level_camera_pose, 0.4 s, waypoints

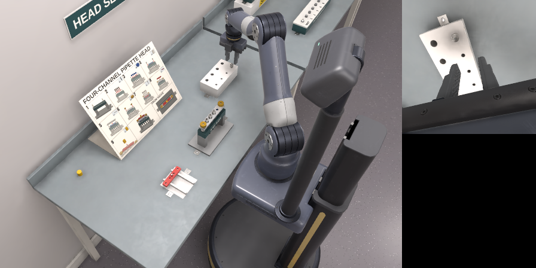R 146 1118 1282, 1 100 -1, 83 -1 -56, 32. Base. Camera 1262, 0 79 61, 100 -1 0
R536780570501600499583499444032 B500500500

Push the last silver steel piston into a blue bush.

R539785580499600499583500444032
